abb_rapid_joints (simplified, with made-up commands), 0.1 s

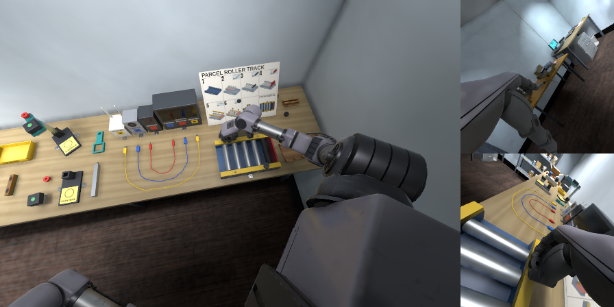R joints -7 33 90 58 -54 -44, 406 -411 78, -2 0 -100, 83 56 -1, 21, tips 15 28 124, 22 64 125, 5 65 125, -11 40 60, -27 38 54. L joints 20 10 80 -54 -109 75, 436 495 297, -26 37 -89, 11 -91 -41, 96, tips 15 12 123, 26 -105 124, 5 -106 125, -16 -106 122, -40 -102 103. Torso joints 636. Base. Head -60 68. Camera 188 -49 924, 19 -32 -93, -87 -50 0
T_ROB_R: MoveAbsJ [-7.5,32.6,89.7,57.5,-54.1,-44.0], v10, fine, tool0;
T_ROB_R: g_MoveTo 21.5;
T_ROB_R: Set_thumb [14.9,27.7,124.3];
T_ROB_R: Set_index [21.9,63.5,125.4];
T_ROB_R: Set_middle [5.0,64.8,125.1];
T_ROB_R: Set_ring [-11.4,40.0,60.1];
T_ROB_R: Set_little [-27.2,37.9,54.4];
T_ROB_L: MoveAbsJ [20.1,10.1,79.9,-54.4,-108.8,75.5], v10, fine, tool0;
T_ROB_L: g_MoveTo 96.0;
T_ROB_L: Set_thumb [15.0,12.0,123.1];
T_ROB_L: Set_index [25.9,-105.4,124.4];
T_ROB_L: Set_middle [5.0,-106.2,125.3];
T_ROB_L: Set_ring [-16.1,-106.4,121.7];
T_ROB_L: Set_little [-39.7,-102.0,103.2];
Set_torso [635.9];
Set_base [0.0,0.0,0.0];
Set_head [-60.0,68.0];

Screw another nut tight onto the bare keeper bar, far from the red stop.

T_ROB_R: MoveAbsJ [-12.5,26.0,94.6,29.2,-45.5,-6.0], v1500, fine, tool0;
T_ROB_R: g_MoveTo 7.0;
T_ROB_R: Set_thumb [15.9,38.7,121.3];
T_ROB_R: Set_index [21.9,57.1,123.7];
T_ROB_R: Set_middle [5.0,58.4,122.7];
T_ROB_R: Set_ring [-11.4,41.0,57.1];
T_ROB_R: Set_little [-27.2,38.9,52.4];
T_ROB_L: MoveAbsJ [20.0,10.1,79.9,-54.4,-108.8,75.5], v10, fine, tool0;
T_ROB_L: Set_thumb [15.0,11.9,123.1];
Set_base [-0.1,0.0,0.0];
